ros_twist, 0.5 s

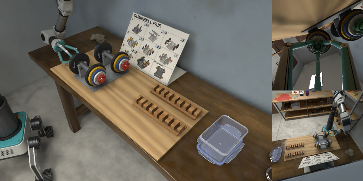R 25 -525 94, -87 -48 -13, 17 -54 82, 42, tips 0 -27 199, 23 13 199, -23 14 200. Base. Camera -1113 -592 797, 72 -20 -66, -27 -96 0

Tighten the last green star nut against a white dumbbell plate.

twist: {linear: {x: -0.002, y: -0.001, z: 0.000}, angular: {x: -1.90, y: -1.04, z: -0.30}}
gripper: {position: 0.040}
thumb: {thumb_x: 0.000, thumb_y: 0.000, thumb_z: 0.002}
index: {index_x: 0.000, index_y: 0.000, index_z: 0.000}
middle: {middle_x: -0.001, middle_y: -0.002, middle_z: 0.000}
cmd_vel: {linear: {x: 0.000, y: 0.000}, angular: {z: 0.000}}
